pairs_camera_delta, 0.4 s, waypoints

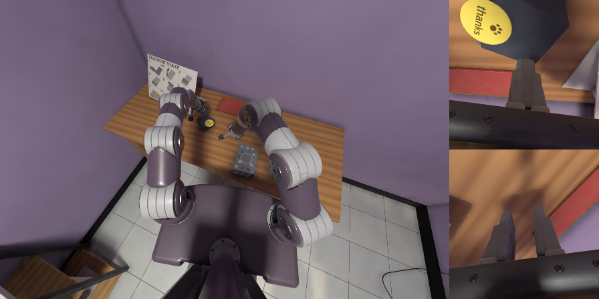R 59 -112 922, -1 -8 100, -58 -81 -7, 26. L -137 -241 996, 22 14 97, -84 -48 26, 0. Base. Camera 1590, 0 -47 -88

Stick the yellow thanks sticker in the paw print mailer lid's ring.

R: position x=-105 y=-42 z=+3 rotation rx=+18.8 ry=-10.6 rz=+22.6 | L: position x=+0 y=+0 z=+0 rotation rx=+0.0 ry=+0.0 rz=+0.0 | base forward=+0 left=+0 turn_left=+0.0
